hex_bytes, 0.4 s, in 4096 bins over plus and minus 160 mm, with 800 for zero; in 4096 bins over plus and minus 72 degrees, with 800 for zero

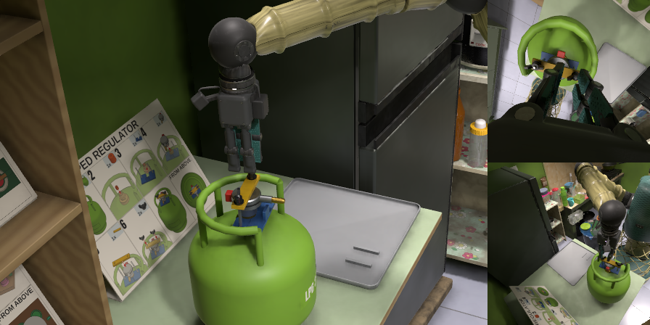R -55 787 1284, 1 100 0, 30 -1 95, 27. Camera 1167, -4 53 85, 100 7 0

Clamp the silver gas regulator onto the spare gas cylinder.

80978F7ED7F6808490C24
